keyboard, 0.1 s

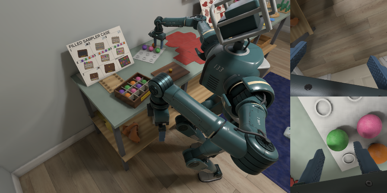R 82 780 1365, 0 100 1, -77 -1 64, 53. L 34 574 412, 0 100 0, 8 0 -100, 110. Base. Camera 842, -3 71 70, 100 4 0

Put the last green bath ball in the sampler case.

R> f8
